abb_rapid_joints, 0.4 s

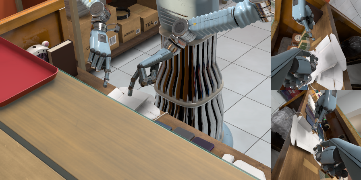R joints 74 70 -87 130 18 -39 40, 499 -61 74, 38 -23 -90, 48 88 -1, 0, tips 34 119 86, 32 166 127, 6 63 70, -9 58 63, -22 57 57. L joints 77 88 -90 139 28 -44 34, 467 187 88, 26 44 -86, -63 75 19, 0, tips 35 -119 86, 32 -167 127, 6 -63 69, -10 -58 62, -22 -57 56. Torso joints 328. Camera 1420 1106 1018, -57 -59 -57, -69 72 -5
T_ROB_R: MoveAbsJ [74.1,69.7,-87.2,130.0,17.8,-39.3,40.1], vmax, fine, tool0;
T_ROB_R: g_MoveTo 0.0;
T_ROB_R: Set_thumb [34.1,119.1,85.6];
T_ROB_R: Set_index [32.4,166.3,127.4];
T_ROB_R: Set_middle [5.6,62.5,69.5];
T_ROB_R: Set_ring [-9.1,58.0,63.0];
T_ROB_R: Set_little [-21.6,57.2,57.1];
T_ROB_L: MoveAbsJ [76.9,88.4,-90.5,138.9,28.5,-43.7,33.7], vmax, fine, tool0;
T_ROB_L: g_MoveTo 0.0;
T_ROB_L: Set_thumb [34.6,-118.8,85.8];
T_ROB_L: Set_index [31.9,-166.5,127.0];
T_ROB_L: Set_middle [5.6,-62.8,69.3];
T_ROB_L: Set_ring [-9.7,-57.9,62.3];
T_ROB_L: Set_little [-21.7,-57.4,56.4];
Set_torso [328.2];

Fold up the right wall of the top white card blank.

T_ROB_R: MoveAbsJ [73.3,71.6,-87.0,129.4,17.5,-35.7,39.7], vmax, fine, tool0;
T_ROB_R: Set_thumb [34.6,118.9,86.1];
T_ROB_R: Set_index [32.8,166.8,127.2];
T_ROB_R: Set_middle [5.6,62.5,69.3];
T_ROB_R: Set_ring [-9.2,58.2,63.3];
T_ROB_R: Set_little [-21.3,57.2,56.9];
T_ROB_L: MoveAbsJ [76.8,87.3,-90.0,139.3,28.3,-45.5,34.5], vmax, fine, tool0;
T_ROB_L: Set_thumb [35.1,-118.7,86.0];
T_ROB_L: Set_index [32.1,-167.3,126.7];
T_ROB_L: Set_middle [5.6,-62.7,69.3];
T_ROB_L: Set_ring [-9.6,-58.3,63.0];
T_ROB_L: Set_little [-21.1,-57.3,56.2];
